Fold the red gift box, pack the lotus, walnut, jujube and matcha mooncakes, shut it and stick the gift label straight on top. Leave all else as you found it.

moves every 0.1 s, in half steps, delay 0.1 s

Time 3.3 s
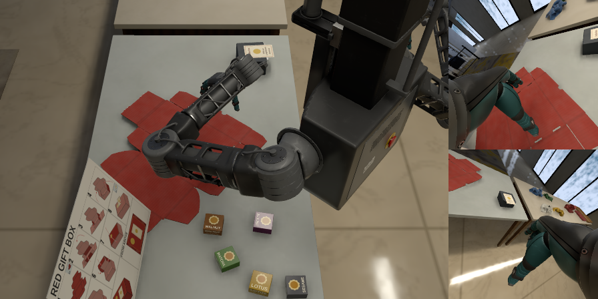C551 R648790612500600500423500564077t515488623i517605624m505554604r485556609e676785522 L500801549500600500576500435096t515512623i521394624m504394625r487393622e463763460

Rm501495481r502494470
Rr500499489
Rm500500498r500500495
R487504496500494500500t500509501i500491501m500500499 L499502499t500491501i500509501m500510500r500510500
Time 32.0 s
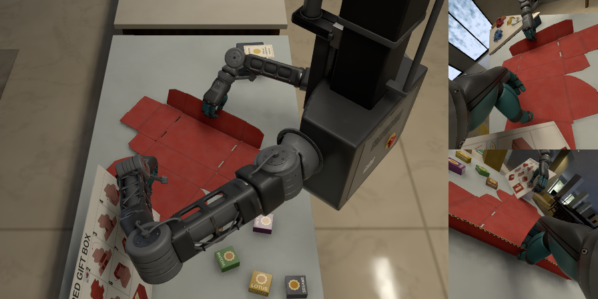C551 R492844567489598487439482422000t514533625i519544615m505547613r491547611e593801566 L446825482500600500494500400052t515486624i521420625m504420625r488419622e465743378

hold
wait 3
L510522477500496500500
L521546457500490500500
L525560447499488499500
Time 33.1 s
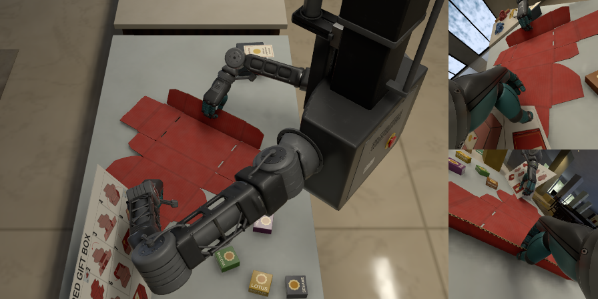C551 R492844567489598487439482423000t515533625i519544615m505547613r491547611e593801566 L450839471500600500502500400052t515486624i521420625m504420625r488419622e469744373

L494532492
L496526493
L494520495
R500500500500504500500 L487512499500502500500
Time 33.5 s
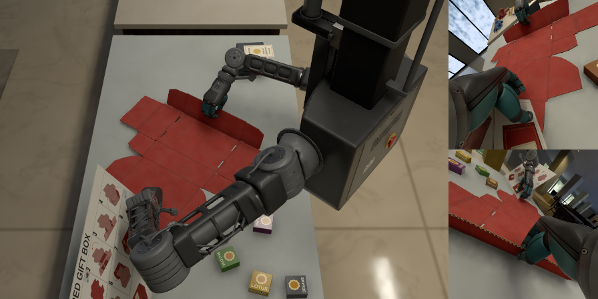C551 R492844567489598487439482422000t515533625i519544615m505547613r491547610e593801566 L449846469500600500502500400052t515486624i521420625m504420625r488419622e468746374

L482504505500504500500
R499500501500506500500 L475500509500506500500
R497500503500508500500 L469498512500508500500
R500500503500508500500 L466500513500510500500
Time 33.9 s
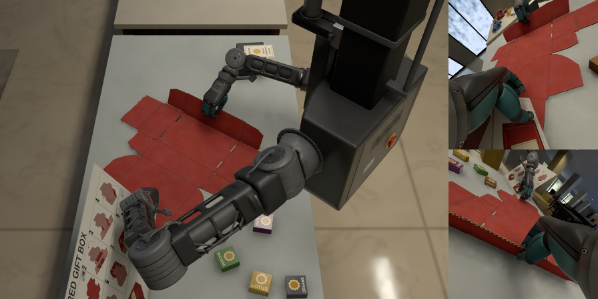C551 R491844567488598487438482424000t515534625i519544615m505547613r491547610e593801566 L445847470500600500498500400052t516486624i521420625m504420625r488419622e466747377

L471500511500508500500t499501500
R503498506 L483500506
R505498510 L496500502500502500500t498501500
R508500515
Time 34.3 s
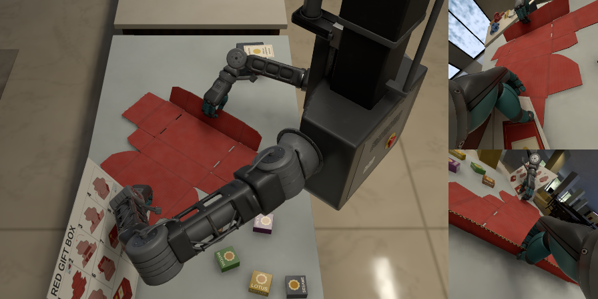C551 R492844568488598487436482425000t515534625i519545615m505547613r490546610e594802566 L440847472500600500494500400052t516486624i521420625m504420625r488419622e464748380

R511500521
R514498524 Lt498501500
R515498525501500499500
R516500523 Lt498502501m500504500
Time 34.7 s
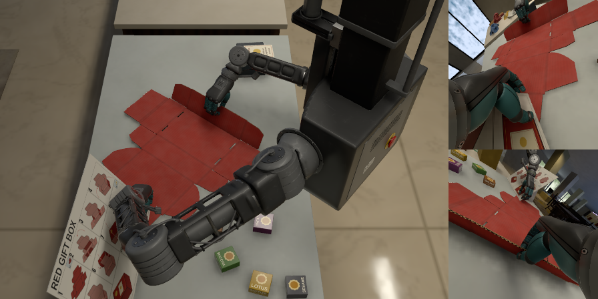C551 R494844571488598487436482425000t515534625i519545615m505547613r490546610e596801567 L441847472500600500493500400054t515486624i521420625m504415625r488419622e464748380

R514500524501500499500t504530487 L497502497m500507500
Lt499497500i500502500m500503499r500503500
Lt499490499i500505500m500506499
R505500510 Lt500484497i500509499m500509498
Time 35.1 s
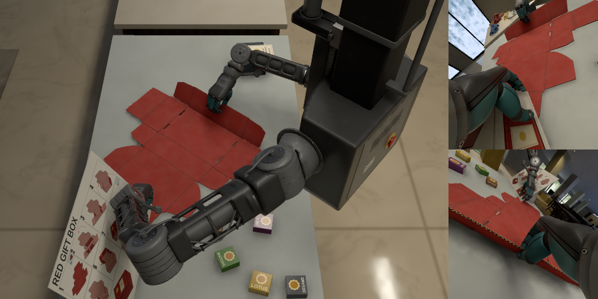C551 R496844573487598486437481424000t515535624i519546615m505548613r490546610e596801568 L441847473500600500493500400055t517484625i521421625m505409626r488420622e464748380

Lt500482496i500509499m500512499r500503500
R505500510 Lt499494499i500503500m499509499r500502500
R509500514 Lt499505501i500497501m499508500
R513500521 Lt499510502i500495501m499507500
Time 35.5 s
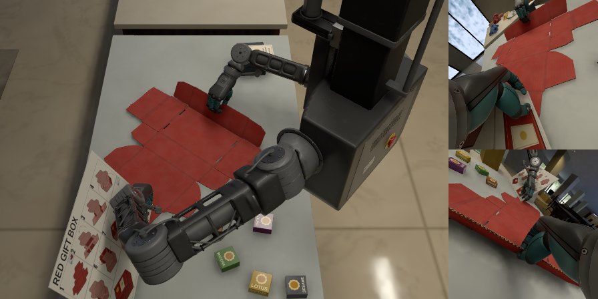C551 R496844574487598486437481424000t515535624i519546615m505548613r490547610e596801568 L441847473500600500492500400036t517469622i521429625m505409625r488421622e464749380

R518500530 Lt498510502i500495501r500501500
R520502535 Lt498509501i500496500m499507499r500501500
R523502537 Lr500501500
R524500536 Lt496507501i500498500r499500500
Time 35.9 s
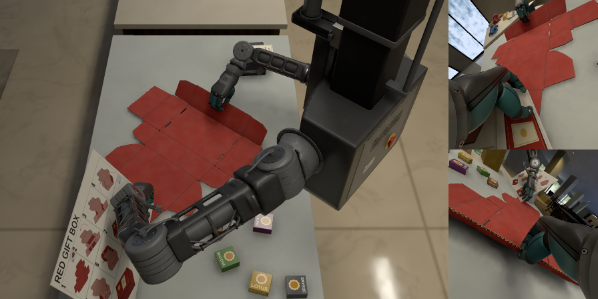C551 R498844577486598485438480424000t515536624i518549616m505550614r491548611e598800569 L441847474500600500492500400048t519477624i521423625m504406626r488416621e464749381

R523500537t504528488 Lt495507501m501508500r499500500
R523502537 Lt495505501m501508500r499501500
Lt494503500i500501500m501509500r499501501
R514500526 Lt494499500i500504500m502511500
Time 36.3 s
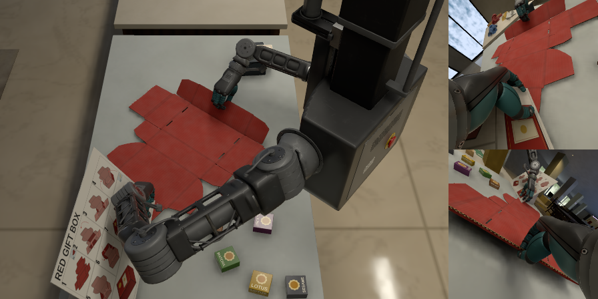C551 R500844579486598484439479424000t515538623i518552618m505554616r491551613e599800570 L442847474500600500491500400050t521478624i521421626m502405626r489410621e464749381

Lt495496499i500506499m502512499r498503501
Lm502513499r498503501
R512502525505506494500 Lt494498499m502512499r498503501
R515504531503506497500 Lt494500500i499500500r498503501
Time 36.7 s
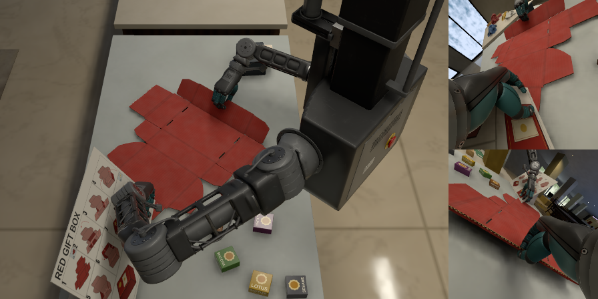C551 R500844580486598484439479424000t515538623i518553619m505554616r491551613e599800570 L442847474500600499491499400047t522476623i521425625m502404625r489406621e464749381

R521504536497506500500 Lt494501500i499499500r498503501
R526506540494506503500
R527506544493506504500 Lt494502501
R526506543494506503500 Lr498504501
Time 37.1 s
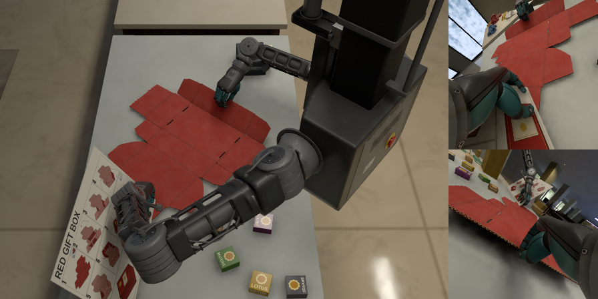C551 R502844582482596478440471425001t514539623i518554619m505555617r491552613e599800570 L442847474500600499491499400047t522476623i521425625m502403625r489404620e464749381

R520504532494504503500
R507504507494502503500t504522489 Lt496501500m501507500r499502500
Lt496503500i500498501
Rt504522489 Lt496504500i500497501m501505500
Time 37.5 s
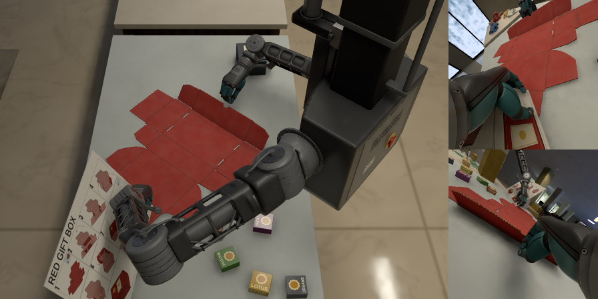C551 R506845588477594473439465429000t516542623i518550618m505545612r489540606e600799571 L440847472500600499493499400046t519480624i521425625m503413625r488408621e464748380

Lr500501500
Lt497503500i500497500
Lt497503500m501502500
R500500500 Lt497503500r500501500
Lt497503500
Lt497503500
Lr500501500
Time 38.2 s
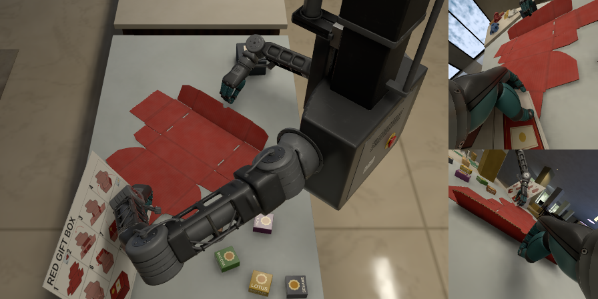C551 R506845588478594474439465429000t516542623i518550618m505545611r489540606e600799571 L440847472500600500494500400049t518482624i521422625m503415626r487410621e464748380

hold
hold
Lt497503500i500499500
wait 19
R500464500t499485502i502518507m499520512r499529515 L505488521501504501500e491494513
R500428500t499469502i503534508m499534512r500537516 L510474542501508501500
R500414503t499463502i502539507m499536511r499538511 L513468550500510500500t498497500i500502500
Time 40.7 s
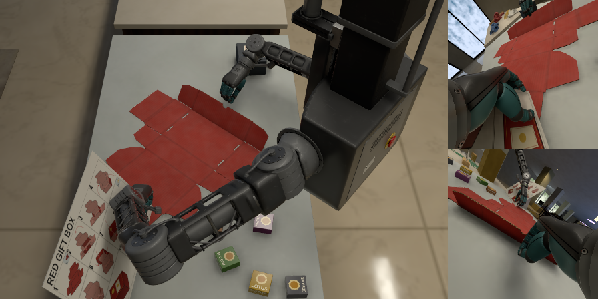C551 R506845588478594473439465429000t516542623i518550618m505545612r490541607e601799571 L441847472500600500494500400051t518484624i521421625m503416626r487410621e464748381

R503424497501498499500t499472500i502525501m500522504r498521503 L518472539t499501500i500499500m500503499r500509500
R509448470508494494500m500515501r498515500 L525478515501492499500
R515472443514488488500r499510500 L529484492503476500500m500502500
R521488424519486485500 L533490479504466501500t500501500
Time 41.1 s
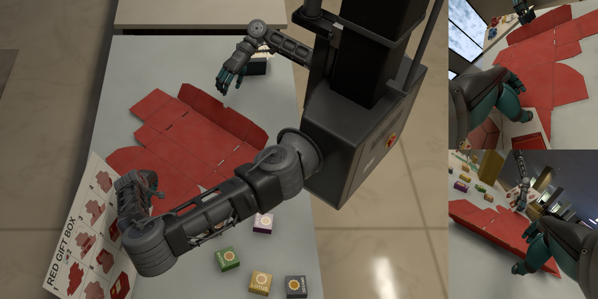C551 R506827586480595476440469427069t515504624i521590625m504585625r488585622e604797573 L445841481500600500491500400051t515485624i521421625m504419625r487417621e462747383

R524492418519484485500t501500500m500502500 L533492479506462500500
R523492420521484487500 L529494481506460500500
R520494420519484488500i500499500 L525494482504460501500
R517496420514484491500 L525496482504458501500
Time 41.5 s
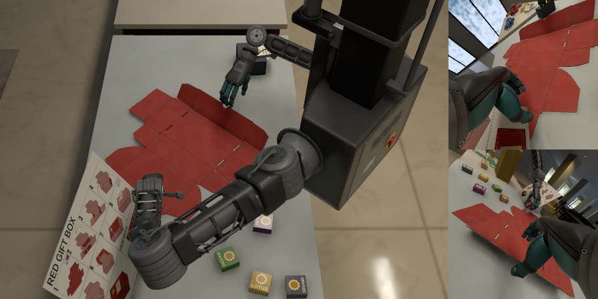C551 R511825570492599489446486417073t515502624i521591625m504591625r488591622e609798573 L451839477499600503518503402052t515486624i521420625m504419625r487419621e467745375

R516498424511484494500 L523496484504456501500
R514500426511484494500 L523496484506456503500
R513506419508482494500 L524496486503452503500
R509520396503478494500 L521498489503440503500
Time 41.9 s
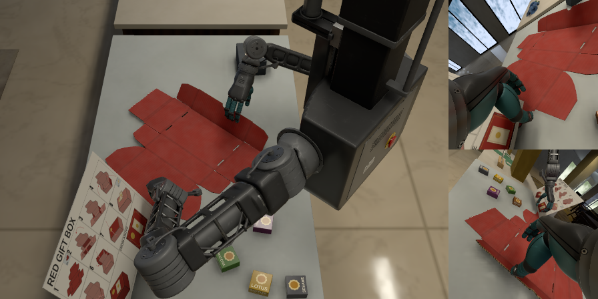C551 R515824554498600498456498410073t515503624i521590625m504591625r488592622e609799571 L456838473497600506547507412052t515486624i521420625m504419625r487419621e471744371

R505538377500472494500 L518500501503430503500
R505560368498470493500 L515504516501426501500
R504574381497474492500 L510508536500426500500
R501576411498480493500 L509514555500426500500
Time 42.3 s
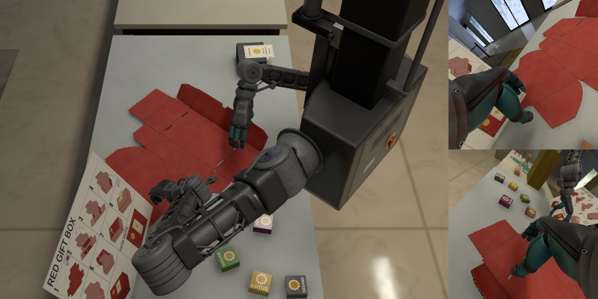C551 R517832529503600500474501404073t515503624i521590625m504591625r488592622e605804565 L460838473493600505582509444052t515486624i521420625m504419625r487419621e467751376

R501566443498486496500 L508518565499428501500e459584632
R502552474 L508520570497430500500e472580638
R501540493 L505518568499434499500e491572631
R500532503 L508518559499440499500e504562610
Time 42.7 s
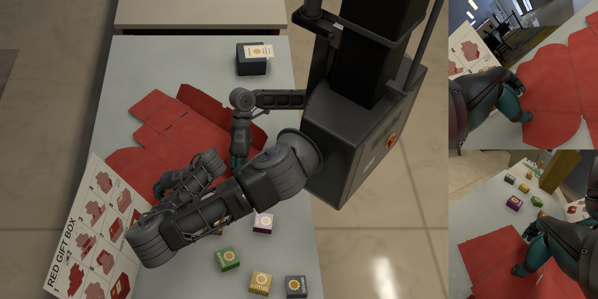C551 R518846515507600499484500401073t515503624i521590625m504591625r488592622e601808558 L461841485491600501599509494052t515486624i521420625m504419625r487419621e460767402

R499524501 L506512544499454501500
R500512500 L502506524499476501500
hold
hold
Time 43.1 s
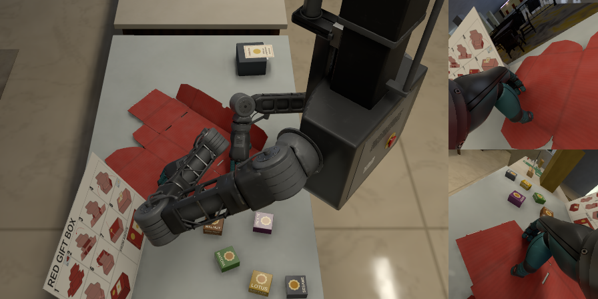C551 R518851515506600499484500401073t515503624i521590625m504591625r488592622e602808557 L463844495491600498596509526052t515486624i521420625m504419625r487419621e461777419

hold
L501500501
Lt502499500i500498500
Lt523489500i501488500m500492502r500497501
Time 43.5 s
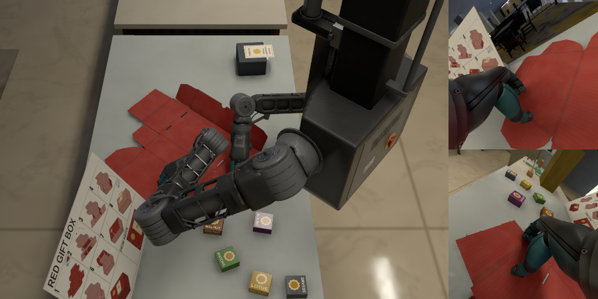C551 R518851515506600499484500401073t515503624i521590625m504591625r488592622e602808558 L463844495491600498596509527052t515486624i521420625m504419625r487419621e461777419

Lt547466490i502466494m500473502r499483501
Lt551444473i504450481m500451493r497460494
Lt527433458i504456475m501442477r496447480
Lt494441459i503473480m501459477r496458477
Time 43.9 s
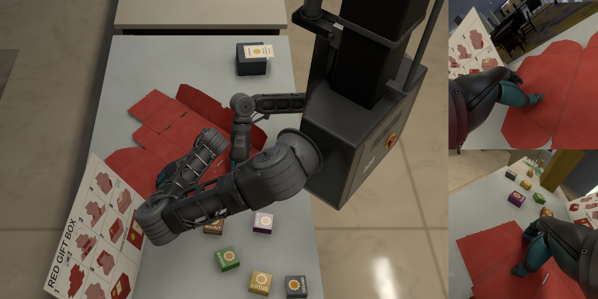C551 R518851515506600499484500401073t515503624i521590625m504591625r488592622e602808558 L463844495491600498596509526053t563455615i523385619m504390627r486399622e461777419

Lt484466475i502488489
Lt492489492i501500499
Lt499503505i499535519m500515511r500504504
Lt498515515i495582510m500570520r503543522
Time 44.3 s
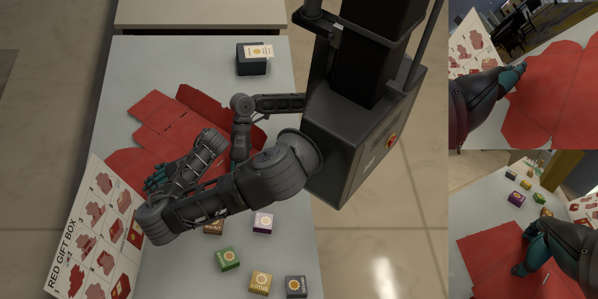C551 R518851515506600499484500401073t515503624i521590625m504591625r488592622e602808558 L463844495491600498596509526031t561399575i527358599m504349605r482357600e461777419

Lt487524521i494591469m501605487r506592505
Lt476527519i496558446m501586450r507594458
Lt478520511m501537443r505555441
Lt487510505i500500484
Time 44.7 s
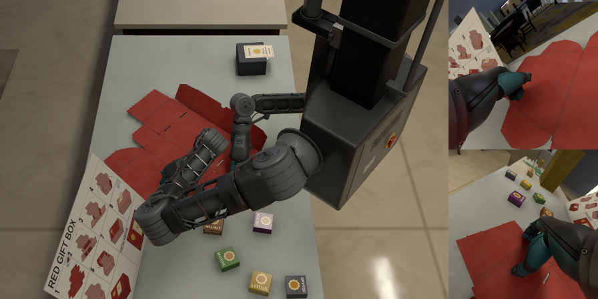C551 R518851515506600499484500401073t515503624i521590625m504591625r488592622e602808558 L463844495491600498596509526000t548422597i521458580m505455596r488451602e461777419

Lt496505501
Lt499503500m500500497r500499494
Li500500499
Lt499502500
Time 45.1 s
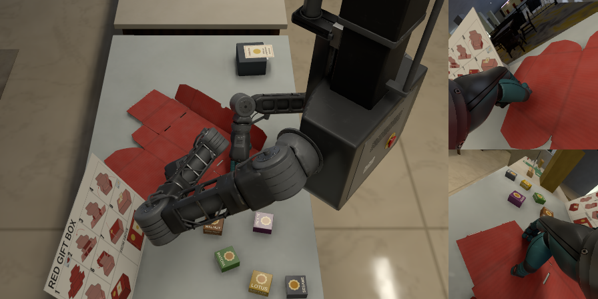C551 R518851515506600499484500401073t515503624i521590625m504591625r488592622e602808558 L463844495491600498596509526000t535432602i521458564m505460565r490463562e461777419

hold
hold
hold
hold
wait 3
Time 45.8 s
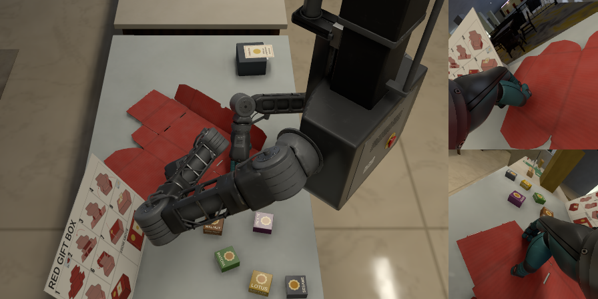C551 R518851515506600499484500401073t515503624i521590625m504591625r488592622e602808558 L463844495491600498596509526000t535435602i521458563m505460564r490462559e461777419

hold
hold
hold
hold
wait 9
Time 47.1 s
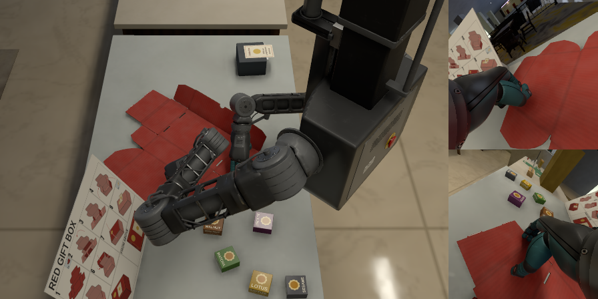C551 R518851515506600499484500401073t515503624i521590625m504591625r488592622e602808558 L463844495491600498596509526000t535435602i521458563m505460564r490462559e461777419

hold
hold
hold
hold
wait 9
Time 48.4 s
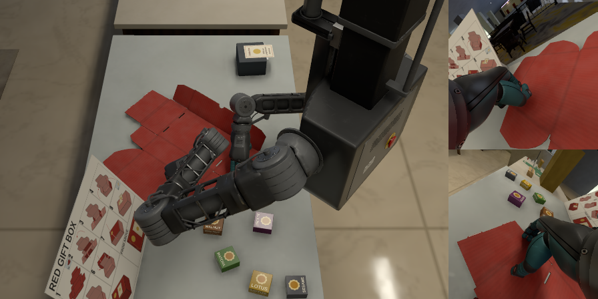C551 R518851515506600499484500401073t515503624i521590625m504591625r488592622e602808558 L463844495491600498596509526000t535435602i521458563m505460564r490462559e461777419

hold
hold
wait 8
R497514500500496500500 L481524491
R496524502500492500500 L462548479
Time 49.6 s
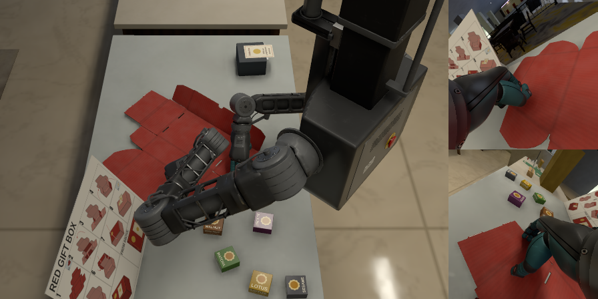C551 R518851515506600499484500401073t515503624i521590625m504591625r488592622e602808558 L463844495491600498596509526000t535435602i521458563m505460564r490462559e461777419

R497524500 L452556472
R499528501501498499500 L452548475
R501532501t499501500m498502502 L458532480
R503536503t498501500m498503503 L463514484e494488486
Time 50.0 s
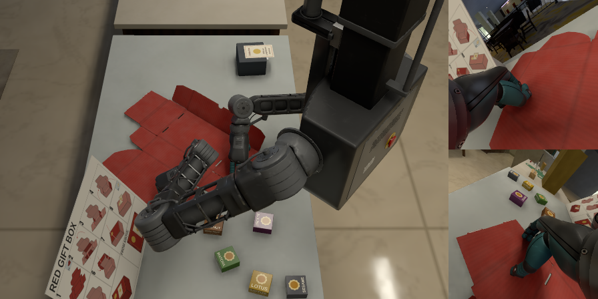C551 R517853515505600499488499401073t516502624i521590625m506589623r488592622e601808557 L455853491491600497596509526000t535435602i521458563m505460564r490462559e462778415

R503540503i499501500m497503503 L467504488
R503544503t497502501 L474502492
Rt496503501m496504504 L486500495
Rm496505504
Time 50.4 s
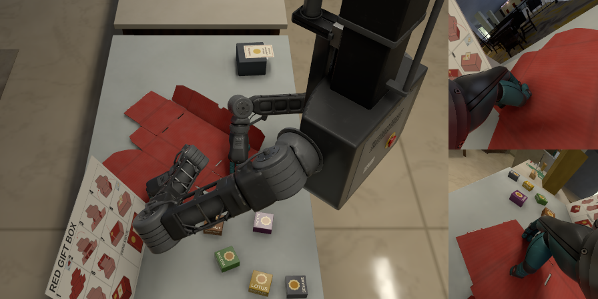C551 R517853515505600498489499401073t517501624i521590625m506589623r488592622e600808557 L448856488491600498596509526000t535435602i521458563m505460564r490462559e461776413

Rm496506504 L498498496
Rt495504500m495507504
hold
Rt494505500m495508504
Ri500501501m494508505 L498498496
Rt494505501m494509505
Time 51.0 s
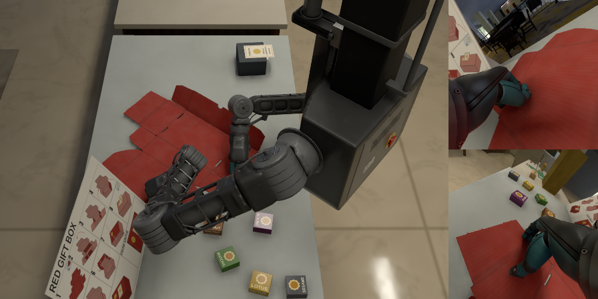C551 R517853515505600498489499401073t516501624i520591625m505588624r488592622e601808557 L447856488491600498596509526000t535435602i521458563m505460564r490462559e461776412

Ri500499500 L498498496
L498498496
Rt496503501i501503500m497506503
Rt499506500i500501500m499501501
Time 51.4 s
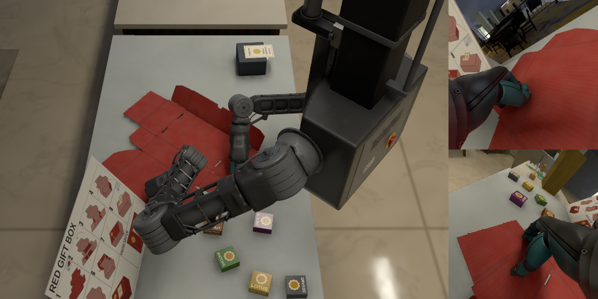C551 R517853515504600498489498401072t516502625i520591626m504589625r488592622e601808557 L447856488491600498596509526000t535435602i521458563m505460564r490462559e461776412

Rt499511500i500497500m499499500 L498498496
Rt499516500i500493501m499498501
R504546504t499518500i500493501
R506550503t499515500i500494501
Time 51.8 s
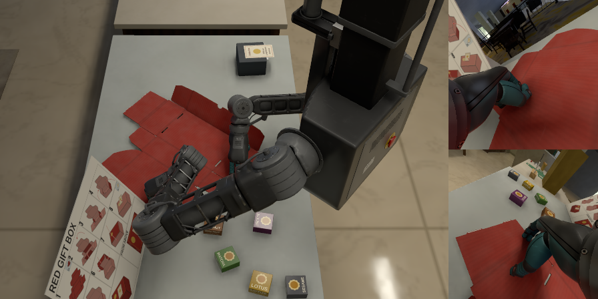C551 R516853515505600499489499401073t517502625i521592626m506589624r488592622e600808557 L446856488491600498596509526000t535435602i521458563m505460564r490462559e461776412

R506554503t498512500i500495500m498499501 L498500496
R506558503t498510500i499496500 L497500494
R501500496500500500500t498509501i499497500m498500502 L501500496
R501500496i499496501
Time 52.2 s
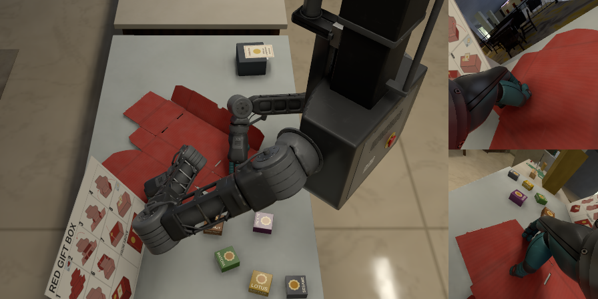C551 R516853515505600499489500401073t517503624i522593625m506589623r488592622e600808557 L446856488491600498596509526000t535435602i521458563m505460564r490462559e461775412

Ri500496500
hold
hold
Rt500499500
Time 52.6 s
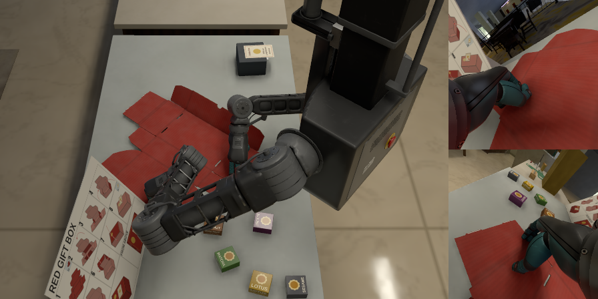C551 R516853515505600498489499401063t516510625i521587626m505589625r488592622e600808557 L446856487491600498596509526000t535435602i521458563m505460564r490462559e461776412

L500502500
R501506501t500497499i500502500m499500500
R501512501t500496499m499501500
R503520503501502499500t500496500
R504528504501502496500t500496500
R507536507t500495500i500501500
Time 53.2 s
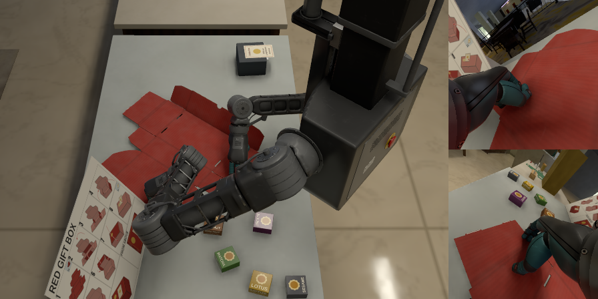C551 R516853514504600498489499401065t515509624i521589626m505589624r488592622e600808557 L446856487491600498596509526000t535435602i521458563m505460564r490462559e461775412

R509542508501502496500
R510546507
R510548507
hold
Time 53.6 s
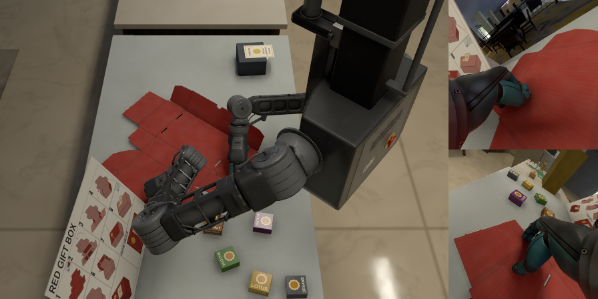C551 R516853515505600499489499401065t516509624i521590625m505589623r488592622e600808557 L446856488491600498596509526000t535435602i521458563m505460564r490462559e461775412

hold
hold
L496500496
L490500493
L487500493
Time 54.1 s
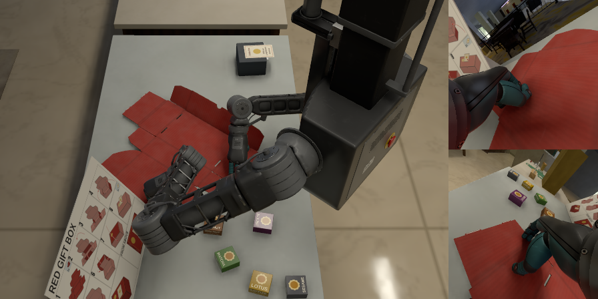C551 R516853515505600499489499401065t516509624i521590625m505589623r488592622e600808557 L445856487491600498596509526000t535435602i521458563m505460564r490462559e461776412

L486500492
L483500492
L483500492
L481500491
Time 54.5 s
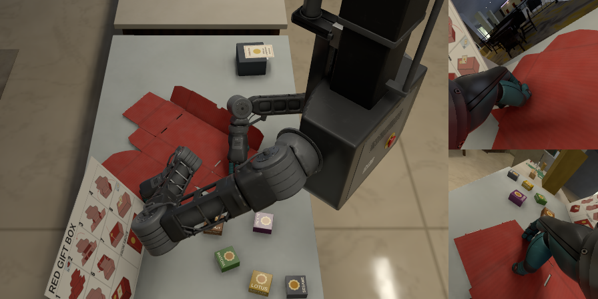C551 R516853515505600499489499401065t516509624i521590625m505589623r488592622e600808557 L442856487491600498596509526000t535435602i521458563m505460564r490463558e461775410

L480500487
L480500484
L481500482
L484500482
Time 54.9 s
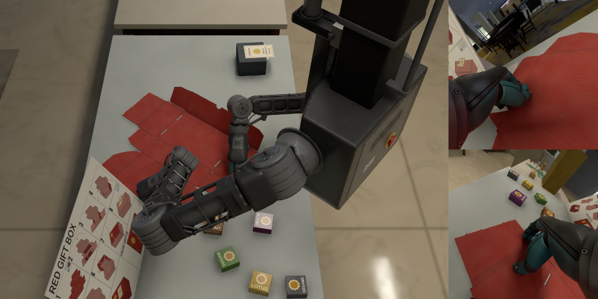C551 R516853515505600499488499401065t515510624i521591625m505591623r488592622e600808557 L440856487491600497596509526000t535435602i521458563m505460564r491463556e460774410

Lr499499503
L487502482
Lr499499504
Lr500498504
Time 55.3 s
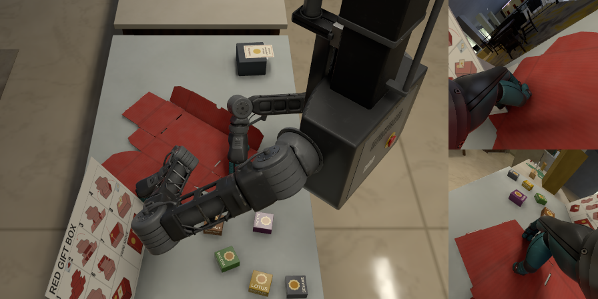C551 R516853515505600499489499401065t515510624i521591625m505591623r488592622e600808557 L439856487490599497596510526000t535435602i521458563m505460564r490463556e460774411

L484502479r500498504
L479502475r500498505
L478502474r500498504
L481502477r500499502
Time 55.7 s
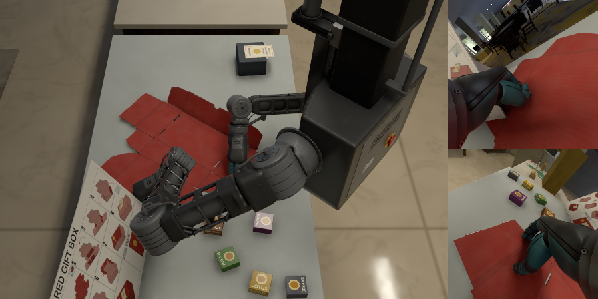C551 R516853515505600499489499401065t514510623i522590625m506591623r488592622e600808557 L437856486490599496596510526000t535435602i521458563m505460564r490462560e460774410

L482504478r500499501
L484504479
L488502481r500501498
Lr500502497
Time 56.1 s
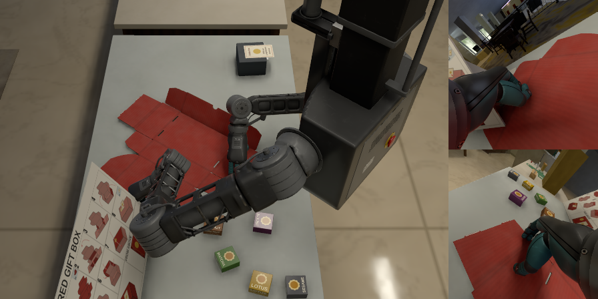C551 R516853515505600499489499401066t513510623i522590625m506591623r488592622e600808557 L433856483491599496596510526000t535435602i521458563m505460564r490460562e460773408

L501502487r500502497
hold
L504502490
L520502496
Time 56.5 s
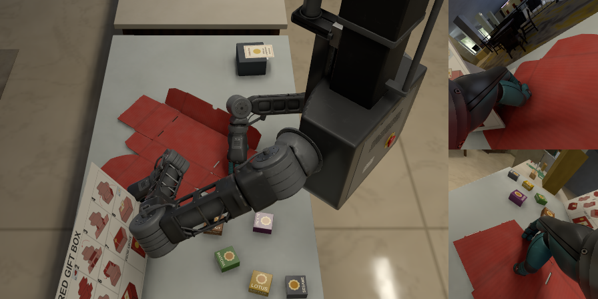C551 R516853515505600499489499401066t513510623i522590625m506591623r488592622e600808557 L433856483491600496596510526000t535435602i521458563m505460564r490463559e460773408

L540504504e500504506
L554504509
L556502511
L551500504
